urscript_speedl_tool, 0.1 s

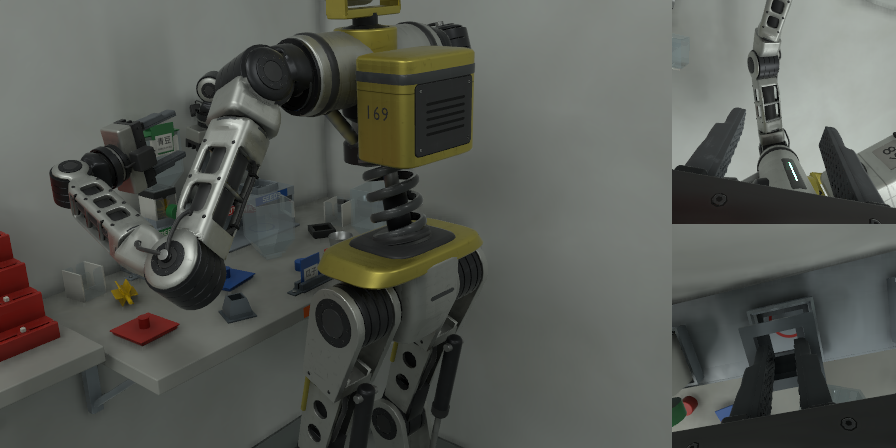R -310 429 1646, -13 99 10, 65 1 76, 19. L -293 251 1240, 58 -17 80, -10 -98 -14, 64. Base. Camera 610, -1 32 95, 100 4 0

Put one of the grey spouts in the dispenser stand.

speedl(in_tool([-0.001, 0.007, 0.020, 0.00, 0.00, 0.00]), a=5) # right
rq_move(204) # right
speedl(in_tool([0.000, 0.000, 0.000, 0.00, 0.00, 0.00]), a=5) # left
rq_move(106) # left
set_base([0.000, 0.000, 0.00])
